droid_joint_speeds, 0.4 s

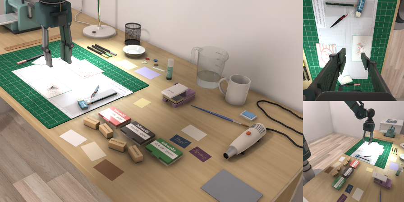R joints 15 44 135 0 90 119, 893 -237 113, 0 0 -100, -71 70 0, 59. Torso joints 171. Camera -236 -551 663, 84 -4 -54, 0 -100 7

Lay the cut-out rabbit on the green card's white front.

[0.01, -0.05, -0.08, 0.00, 0.00, -0.01, 0.64, 0.000]
